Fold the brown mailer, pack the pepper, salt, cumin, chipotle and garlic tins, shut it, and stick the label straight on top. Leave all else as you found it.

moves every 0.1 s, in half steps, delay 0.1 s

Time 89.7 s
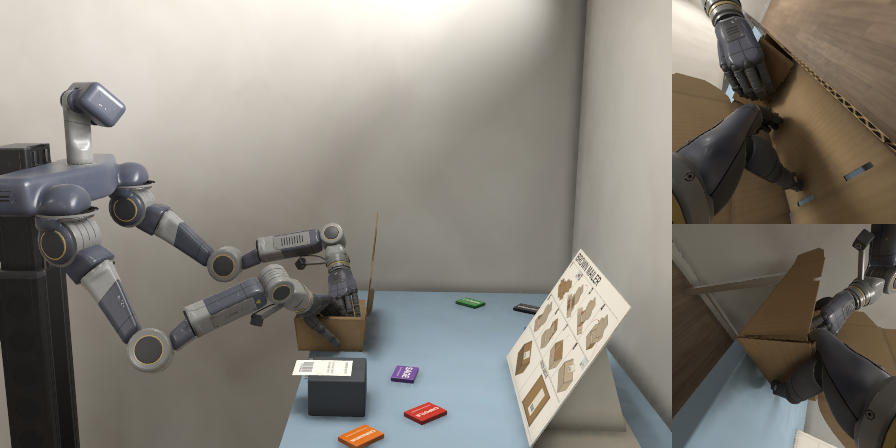C512 R498651658565575494509500600029t515524624i521571625m504566625r487562621l472564609e400640612 L505655695529595494514502599093t511507624i519397624m504402625r488400622l472400605e425623728

R503500493t504534487i499482495m500491496r500501500
R503498495t504535485i499483495m500491497
R502496500t503532486i500486496m501493498r500499501l500498500
R500496502t502530486m501494499r500497500l500496500
R501494504t502529486i500491497m500494499r500495500l500495500
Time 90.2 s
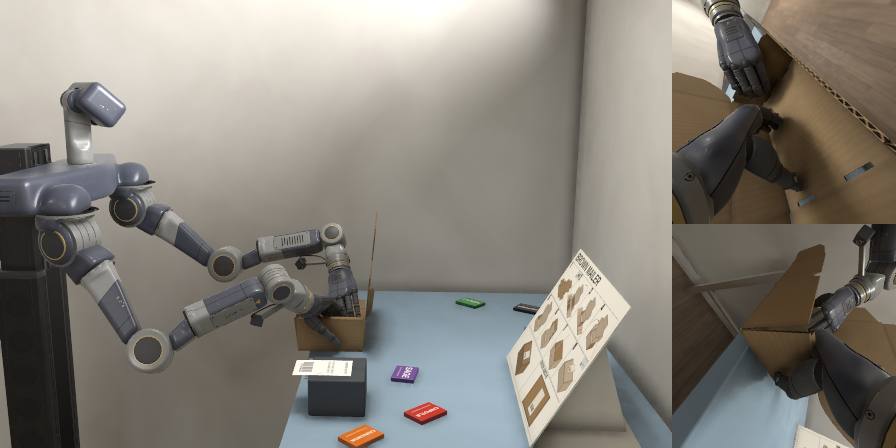C512 R498651656565576492511501599004t517537622i521556623m505557623r487562622l472563609e400640611 L505655695529595494514502599093t511507624i519397624m504402625r488400622l472400605e425623728

R500494502t502530485i499489496m500493498r500495500l500495500
Rt502530485i499488496m500492497r500496500
R501492504t502531484i499487495m500491496r500497500l500497500
Rm500490496r501494498
Ri500487495
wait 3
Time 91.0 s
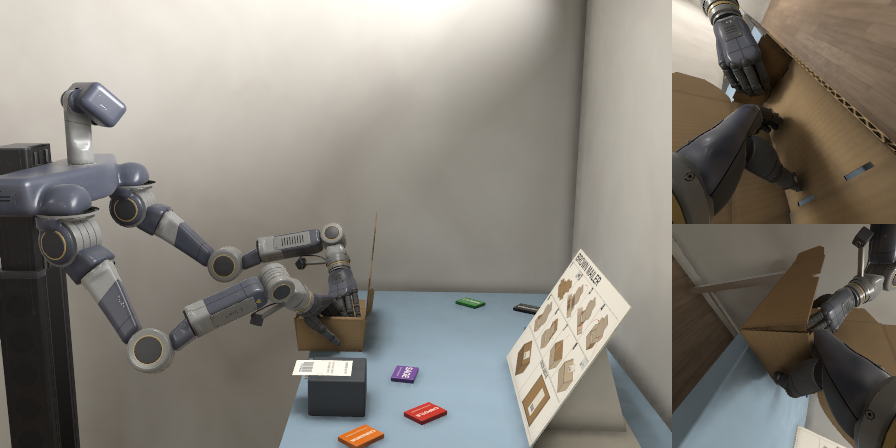C512 R498651656565576493510501600004t517537623i522556624m503556624r488556622l472557609e400640611 L505655695529595494514502599093t511507624i519397624m504402625r488400622l472400605e425623728

Rt500526489i499492497m501493497r500496498
R502496502t498520492i499495498m501495498r500497499
R502504502t498516494i499497499
R502516502t497513495i499498499m500496498r500498499
R502526502t497511496i500499500m500497499
R502536502t497510497i500501500
R502544502t498509497r500499499
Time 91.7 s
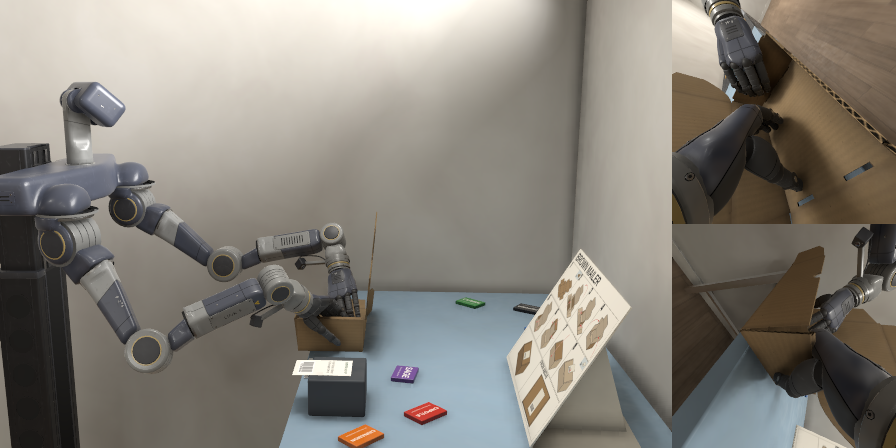C512 R498651656566575493510500599006t515536624i521556624m504556624r487556622l472557609e399640611 L505655695530595494514502599093t510507624i518397624m504402625r488400622l472400605e425623728

R504552499t501509497i500499499m500499500
R504552499i500499500 L500546500
Rt503509498
hold
R506550499t503509498
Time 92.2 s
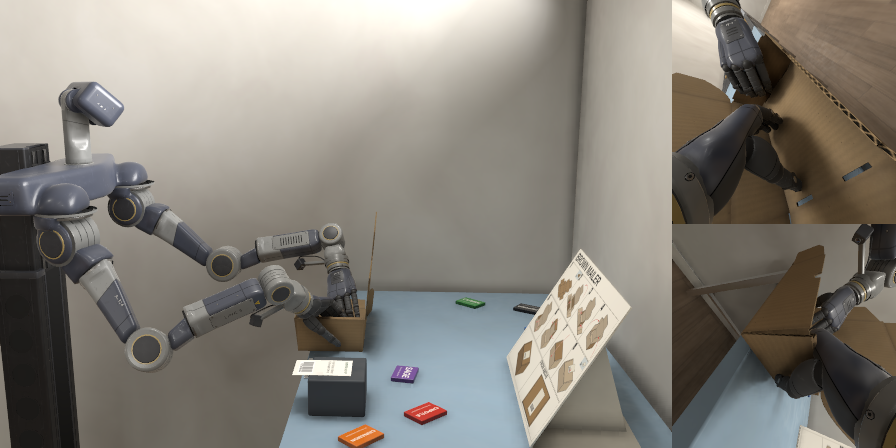C512 R498652656563577493511500599007t513534624i521556624m504556624r487556621l472557609e400640611 L505655695530595494514502599093t510507624i518397624m504402625r488400622l472400605e425623728

hold
Rr501500500
Rt503509498
R506552497
R506556497
R506560497
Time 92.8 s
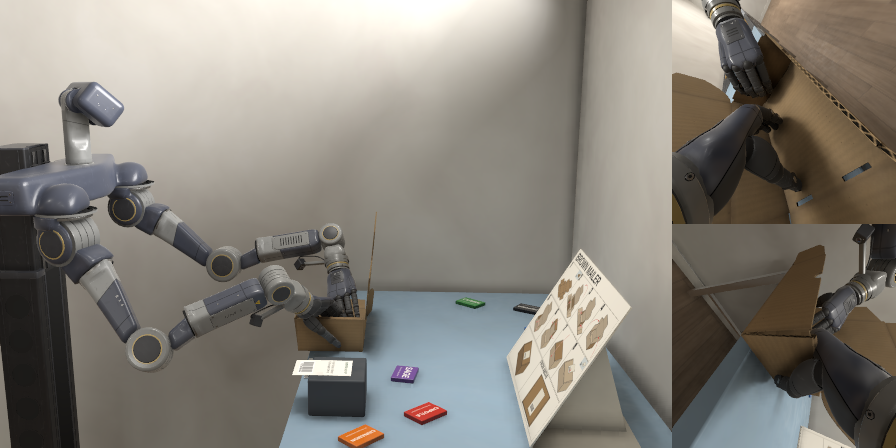C512 R498652657563577493511500599008t513533624i521556624m504556624r488556621l472557609e400640611 L505655695530595494514502599093t509507624i518397624m504402625r488400622l472400605e425623728

R506562497
hold
Ri500501500
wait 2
R506538497t504519494i500495499m500498499
R506518497t506530487i499489496m501494498r500498499e483510495
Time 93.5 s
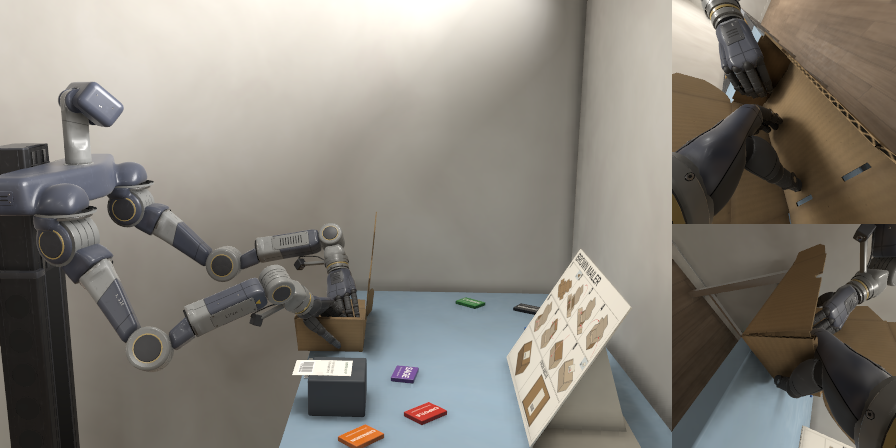C512 R498653657562578492512501599007t512534624i521556624m504556624r488556621l472557609e400640611 L505655695530595494514502599093t509507624i518397624m504402625r488400622l472400605e425623728

R506504501t507536482i499486494m501492497r500497499e486506492
R507496503t505528488i500491496m500495498r500498499
R505494505t500509497i500497499m500499499r500499500
Rt498499500i500501500m499501500r500501500
R503498506t497498500i500503500m500503500r500503500l500502500
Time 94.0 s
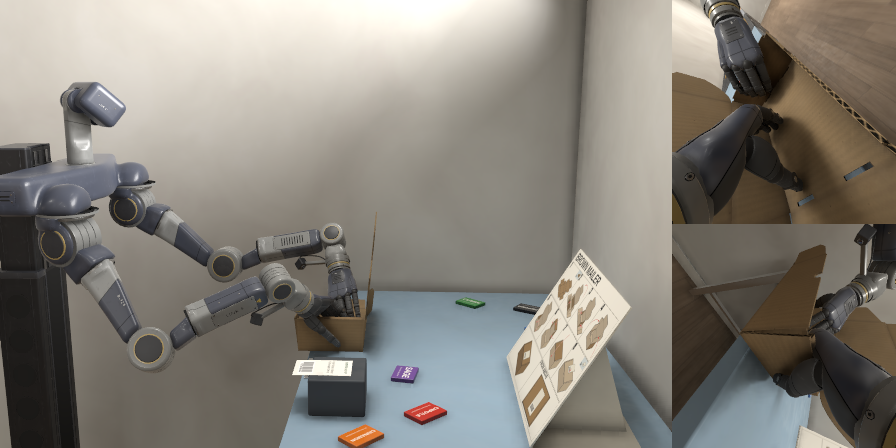C512 R498651657564576492511501599007t515533625i521554624m504555624r488555621l472557609e400639610 L505655695529595494514502599093t511507624i519397624m504402625r488400622l472400605e425623728

R503504506t497501500i500501500m500501500r500501500l500501500
R505506505t498502499i500501500m500501500r500502500l500501500
Rt499499499i500503500m500504500r500504500l500504500
R505508503t500497499i500509501m500508501r500509501l499511500
R505508503t500500499m500505501r500506501l500508500
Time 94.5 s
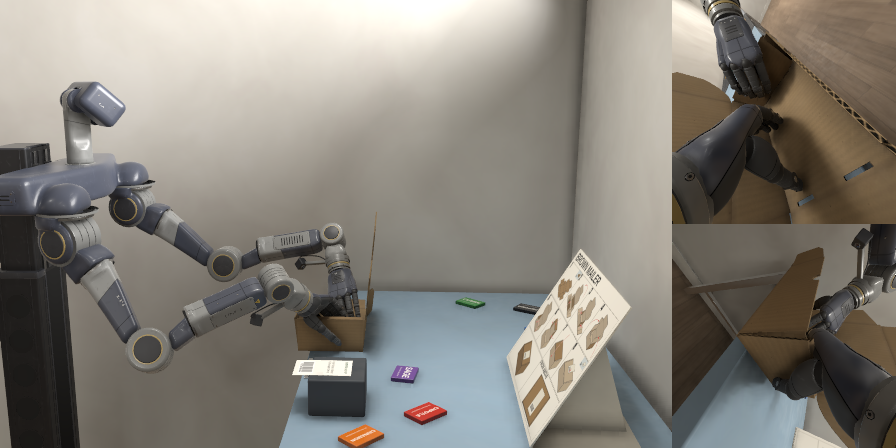C512 R498651658566575494510500600019t513527625i521562624m504561625r488562621l472563609e399640611 L505655695529595494514502599093t511507624i519397624m504402625r488400622l472400605e425623728

R503508504t501497499i500511501m500507501r500508501l500509500
Rt502497499i500509500m500505500l501505500
Ri500508500m500505500
Rt501500500i500498500m500499500r500494500l500495500
R504504501t500500501m500499500r500494500l500495500
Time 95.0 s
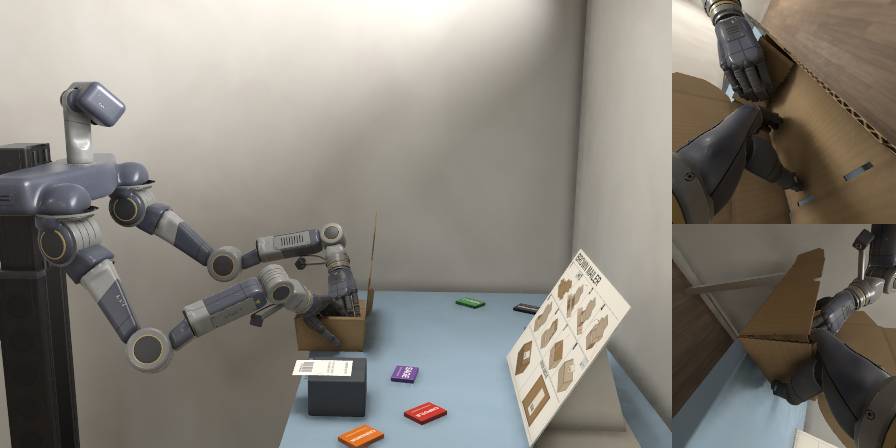C512 R498651658566575494510500600033t515523624i521574625m504569626r488568622l472570609e399640611 L505655695529595494514502599093t511507624i519397624m504402625r488400622l472400605e425623728

R505502503t500499501m500499500r500494500l500495500
R506500499t500506499m500498499r500500499l500499500
R505500495t502521494i500491498m500494498
R503500493t503533488i500484496m501490497l500501500
R503500495t503533486i500483494m501490496
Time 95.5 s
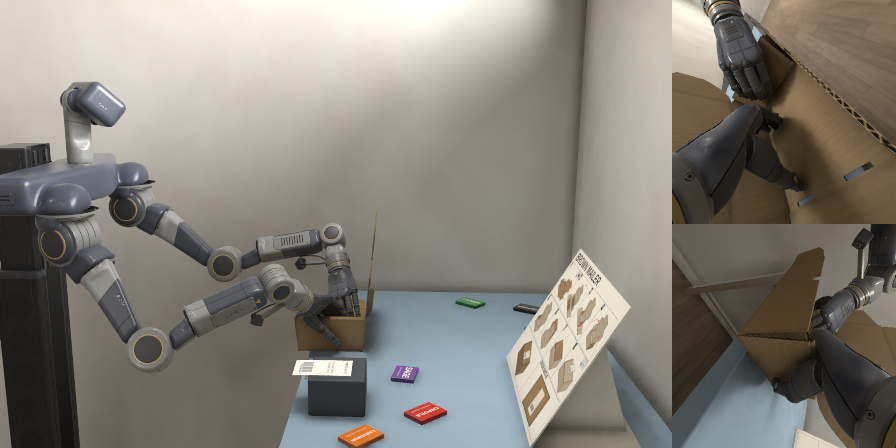C512 R498651657565575493510500599016t516532623i521564624m504563624r488564621l472566609e399640611 L505655695529595494514502599093t511507624i519397624m504402625r488400622l472400605e425623728

R502498500t503531487i499487496m500490497r500499501l500499500
R500496502t503529487r500496501l500496500
R499496504t502528487r500495500l500495500
R500496502t502529486i500492498m501493498r500494500l500494500
R501494504t502529485i500490497m501491497
